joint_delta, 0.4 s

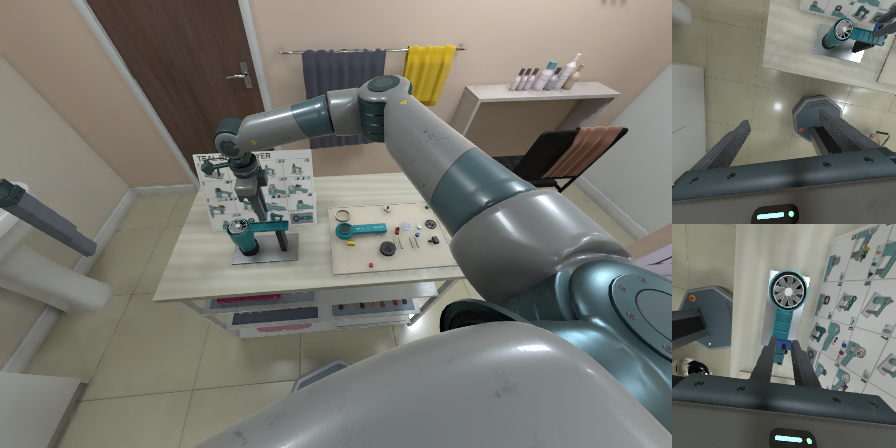R joints 90 13 -103 82 -88 78 -3, 645 -6 1039, -1 -1 -100, 96 -30 -1, 27. L joints -26 130 33 124 121 -71 49, 463 330 1274, 0 0 -100, 0 -100 0, 128. Torso joints 864. Base. Head -24 52. Camera 125 -28 1582, 56 -25 -79, -40 -91 0

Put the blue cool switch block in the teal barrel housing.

R478441498438488488522473 L500501501500501501501500 B500500500
